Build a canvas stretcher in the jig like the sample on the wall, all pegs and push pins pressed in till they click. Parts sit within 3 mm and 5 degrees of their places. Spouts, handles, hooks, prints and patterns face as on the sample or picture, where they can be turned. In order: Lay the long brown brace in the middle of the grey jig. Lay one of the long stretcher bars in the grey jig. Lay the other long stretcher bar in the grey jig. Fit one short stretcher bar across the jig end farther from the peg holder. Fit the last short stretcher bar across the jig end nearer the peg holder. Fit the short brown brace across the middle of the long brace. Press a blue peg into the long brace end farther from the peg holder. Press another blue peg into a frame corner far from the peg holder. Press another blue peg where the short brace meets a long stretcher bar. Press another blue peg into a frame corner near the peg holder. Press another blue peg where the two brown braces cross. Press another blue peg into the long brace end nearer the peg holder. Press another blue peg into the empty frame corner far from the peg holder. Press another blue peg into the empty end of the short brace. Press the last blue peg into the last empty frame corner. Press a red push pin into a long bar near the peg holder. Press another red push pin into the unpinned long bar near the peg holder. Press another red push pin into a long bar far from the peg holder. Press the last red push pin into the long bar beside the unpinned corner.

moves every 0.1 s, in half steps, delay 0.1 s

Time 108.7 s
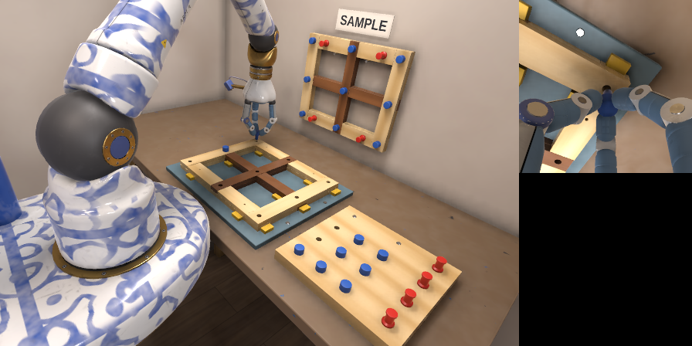C531 R505590461500600500575500566011t500488646i513508645m487508646e478487395

R500516500
hold
Rt500513493i485492491m517489489
Rt500515492i483490490m519487488
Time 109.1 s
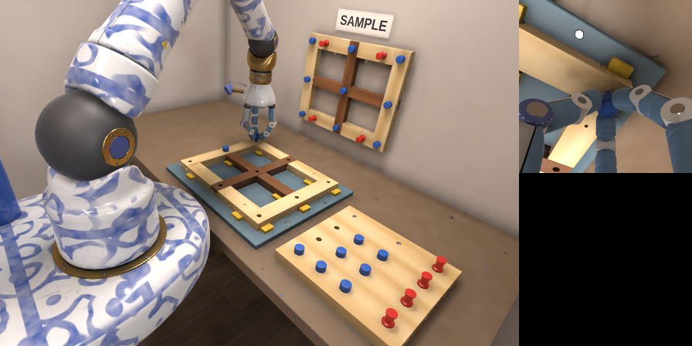C531 R505592461500600501575500566011t500488646i513507645m487508646e478488396

Rt500517491i481489489m521486486
R500506500t500520489i477487485m525484482
R500514500t500529480i467481472m535479469
R500522500t500530478i466481470m536478466
R500528500i466481470
R500528500m536478466
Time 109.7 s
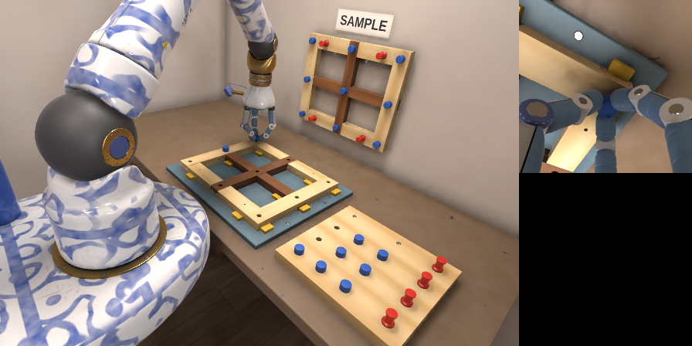C531 R505594461500600501575500566010t500489646i512507645m487508646e479488397

R500526500
hold
hold
R500512500498500500500t500521488i476486483m526485482
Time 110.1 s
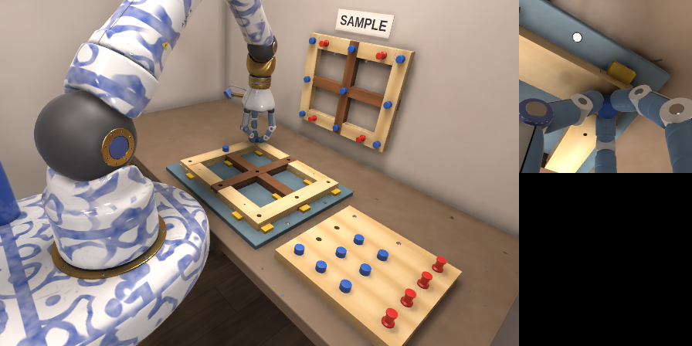C531 R505595461500600501575500566010t500489645i512507644m488508645e479489397

R500506500t500505498i493496497m507496497
R500502500t500499500i500500501m500500501
R500498500t500499500i501500500m499500500
R500496500t500499499i501501499m499500499
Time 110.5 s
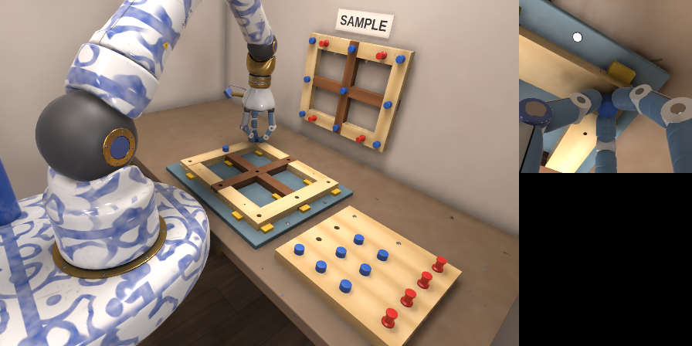C531 R505595461500600500575500566014t500487646i514508646m486508646e479489397

R500496500t500499499i501501499m499501499
Rt500492500i506504500m494503500
Rt500487500i509505501m491505500
R500498500t500490501m494503501
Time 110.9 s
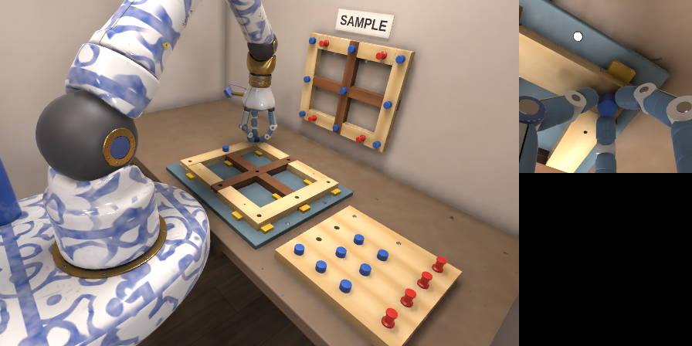C531 R505595461500600500575500566023t500482646i517510645m482511646e479489397

Ri503502501
R501496496
R510476480
R522456459
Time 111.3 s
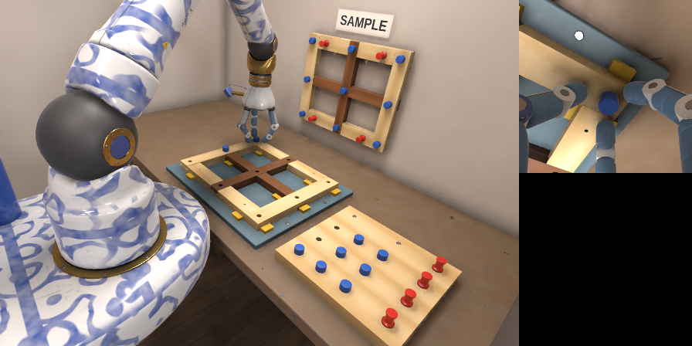C531 R505594460500600500575500566035t500474646i522513646m478513647e479488397

R536464429
R548486406
R554498395
R553500393
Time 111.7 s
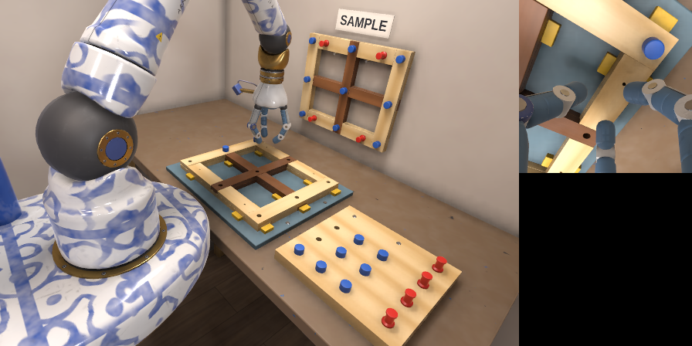C531 R513588445500600500575500566035t500474647i522513646m478513647e480481387

R553500393
R554500395
R553500393
R553500393
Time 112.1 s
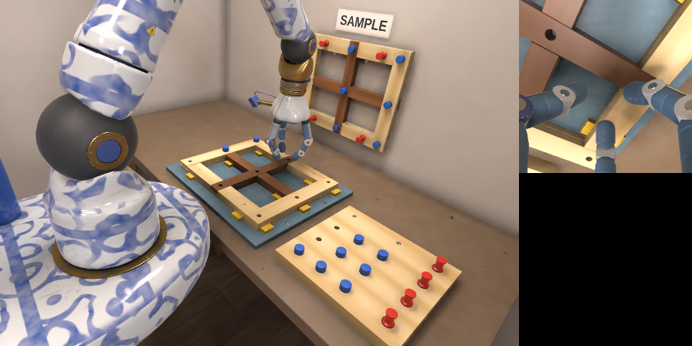C531 R525588423500600501575500566035t500474647i522513646m478513647e482475376

R554498395
R554500395
R554500395
R553500393
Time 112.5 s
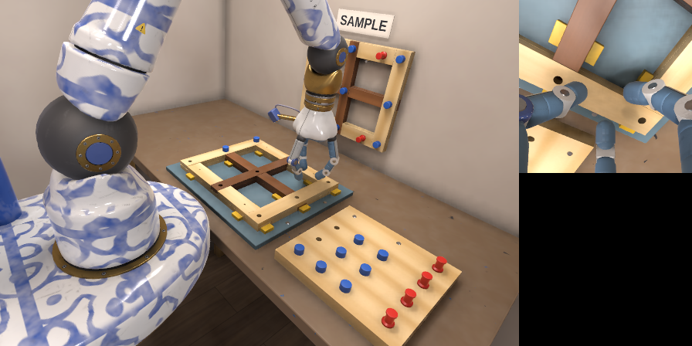C531 R536588400500600500575500566035t500474647i522513646m478513647e485472366

R554500395500500500500
R554500397
R554500395
R551504400
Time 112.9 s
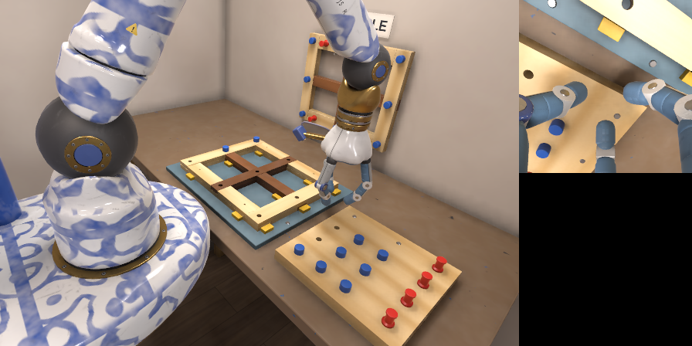C531 R547588378500600501575500566035t500474647i522513646m478513647e489472357

R542514416
R531522441
R516516470
R504508491
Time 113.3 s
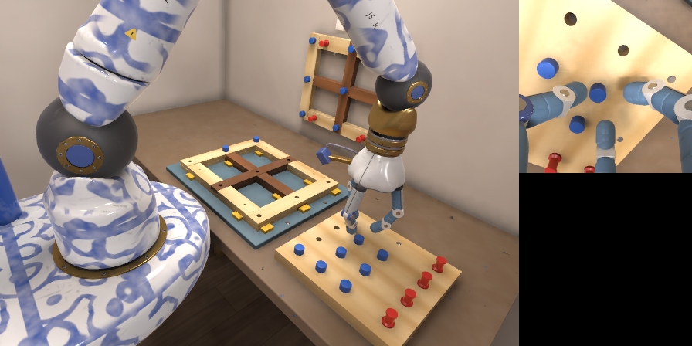C531 R555591363499600500575500566035t500474647i522513646m478513647e495474351

R500500500
hold
R500502500t500503500i498499500m502498500
R497522496t500505500i496498500m504497500
R497540495t500505500m504497500
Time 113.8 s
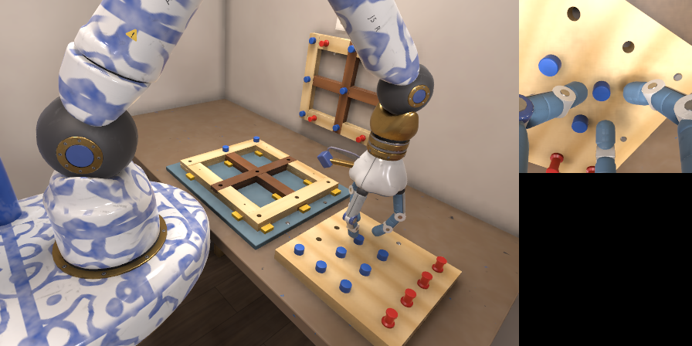C531 R555592362500600500575500566034t500475647i522513646m478513647e496475351

R499532494t500505500i496498500m505498500
Rt500505500i496498500m505498500
Rt500505500i496498500m505498500
Rt500505500i496498500m505497500
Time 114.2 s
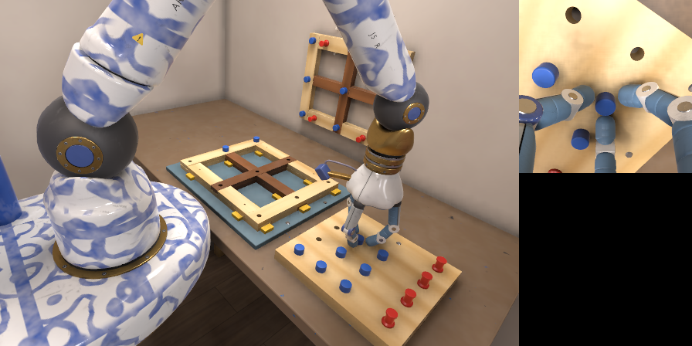C531 R555597361500600500575500566022t500481647i517510646m484510647e499477351

Rt500505500i496497500m505497500
Rt500505500i496497500m505497500
Rt500501499i499499499m503498498
Rt500507496i491495495m510494494
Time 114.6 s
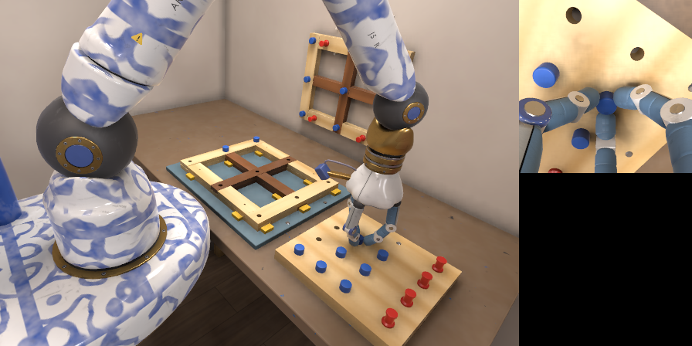C531 R555597361500600500575500566014t500486647i514508647m487508648e499477351

Rt500514492i484490490m518489488
Rt500518490i479488486m522487485
Rt500517491
Rt500514493i483490490m518489489
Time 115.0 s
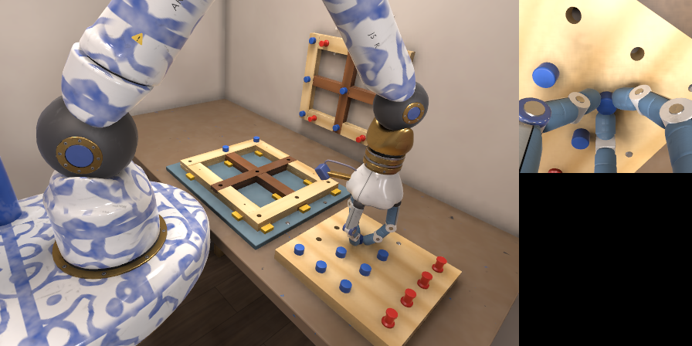C531 R555597361500600500575500566011t500487646i513508646m488507646e499477351

Rt500511494i487492492m515491491
hold
hold
R500492500
R500482500
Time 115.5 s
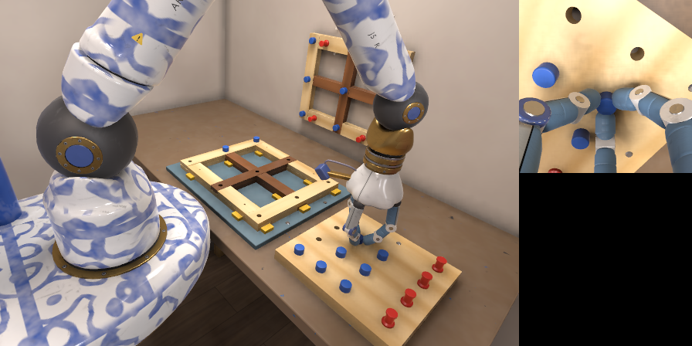C531 R555597361500600500575500566012t500487646i513508646m488507647e499477351

R500466500
R497456505
R491450524
R483450548
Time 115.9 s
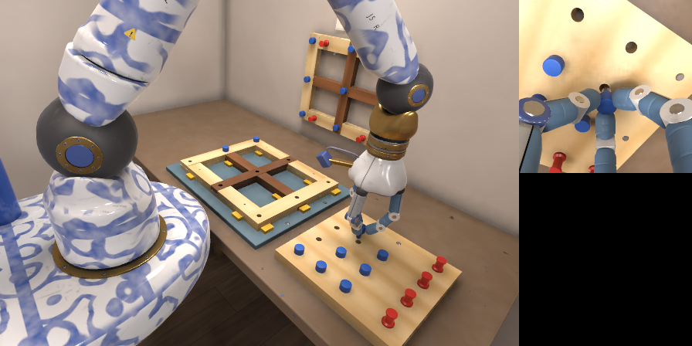C531 R554590362500600500575500566012t500487646i513508646m488507647e495474351

R473468575
R466488591
R463500599
R463500599
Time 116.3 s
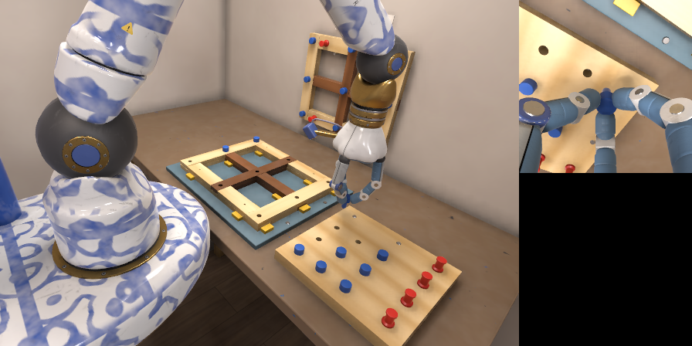C531 R549584378500600500575500566012t500487646i513508646m488507647e489471355

R463500599
R461500600
R464500601
R464500601
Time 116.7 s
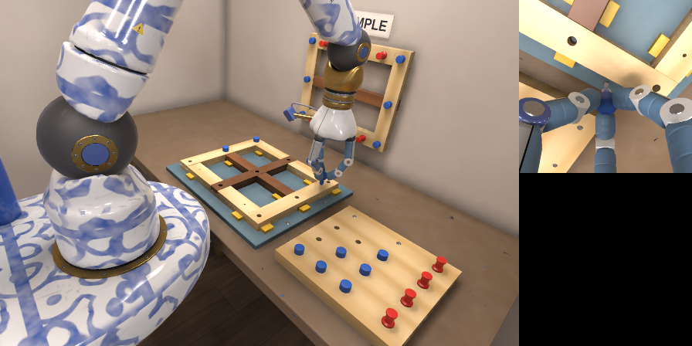C531 R541584399500600500575500566012t500487646i513508646m488507647e487472363

R463500599
R463500599
R461500600
R465504597
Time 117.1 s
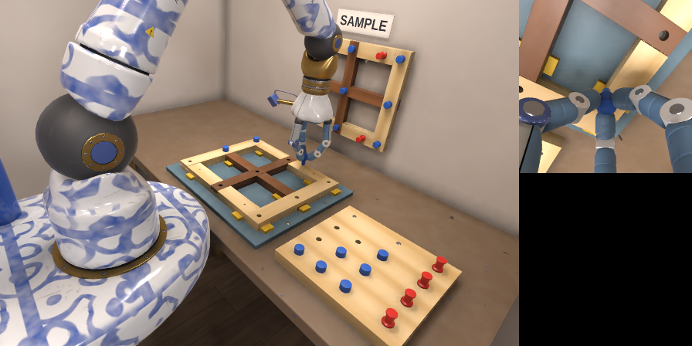C531 R533584420500600500575500566012t500487646i513508646m488507647e486475372

R471510579m516492491
R479516555t500512494i485491491m517491490
R488512529t500511495i486492492m515492491
hold
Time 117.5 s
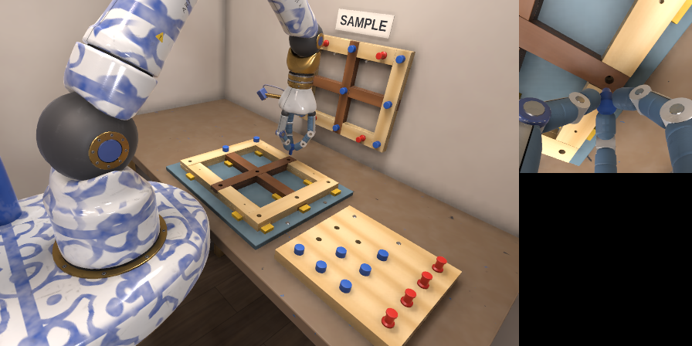C531 R527587435500600500575500566012t500487646i513508646m489507647e486480381

hold
hold
hold
R502510498
R502518498
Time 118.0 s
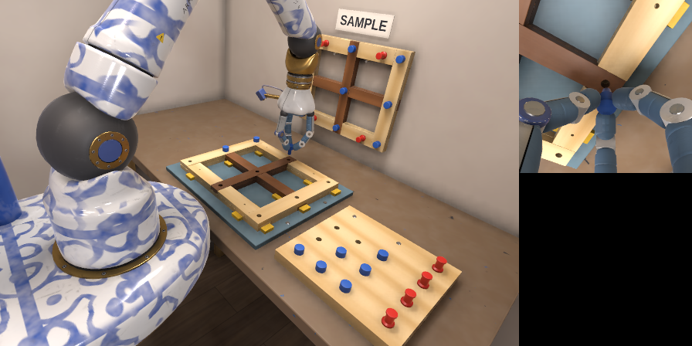C531 R527587436500600500575500566012t500487646i513508646m488507647e486480381

R500522498
R500518500
R500516498
R500514498
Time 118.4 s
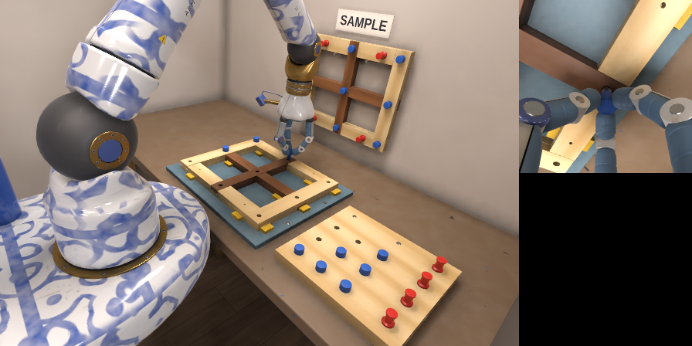C531 R527591435500600500575500566012t500487646i513508646m489507647e487481383

R500510500
Rt500513493i484491490m517490489
Rt500515492i482490489m519489488
Rt500516491i480489487m521488486
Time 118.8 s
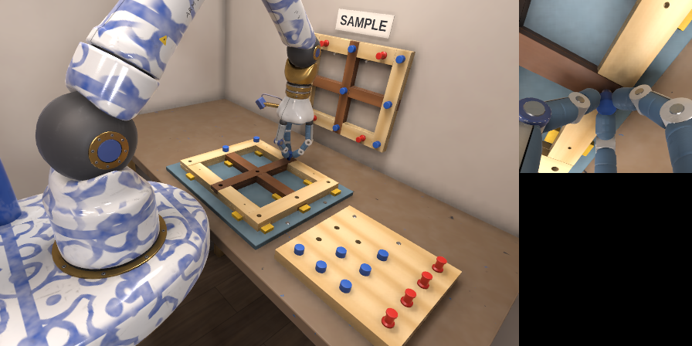C531 R527592435500600501575500566011t500487646i513508646m489507646e487482383

R500506500t500520489i476486484m525486482
R500514500t500528481i466481471m535480469
R500522500t500530479i465480468m536479466
R500524500i465479468
